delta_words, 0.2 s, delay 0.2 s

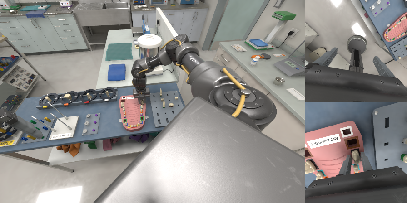R -75 671 528, 0 100 0, 99 0 15, 29. L -310 254 63, 0 100 0, 69 0 73, 110. Base. Head -47 52. Camera 717, 0 78 62, 100 0 0

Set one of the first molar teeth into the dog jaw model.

R right 2 up 35 near 1 tipaway 0 L right 0 B500500500
